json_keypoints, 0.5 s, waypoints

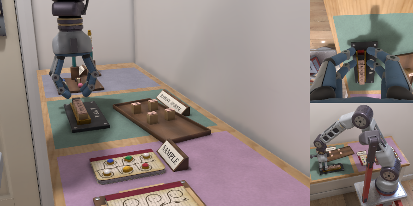R 576 417 51, -1 -1 -100, 100 0 -1, 26, tips 18 -21 146, 18 21 146, -18 21 147, -18 -21 147. Camera 487 -463 288, 31 90 -30, 95 -33 -1
{"arm": {"points": [576.9, 417.7, 170.8, 553.0, 416.7, 51.0, 599.3, 416.5, 50.7], "thumb": [18.5, -21.3, 146.1], "index": [18.4, 21.1, 146.2], "middle": [-18.4, 21.3, 146.7], "ring": [-18.4, -21.1, 146.7]}}

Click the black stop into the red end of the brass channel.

{"arm": {"points": [577.7, 427.8, 171.0, 555.2, 426.8, 51.2, 598.5, 426.7, 50.8], "thumb": [18.5, -19.3, 147.1], "index": [18.4, 18.1, 147.2], "middle": [-18.4, 17.3, 146.7], "ring": [-18.4, -17.1, 146.7]}}
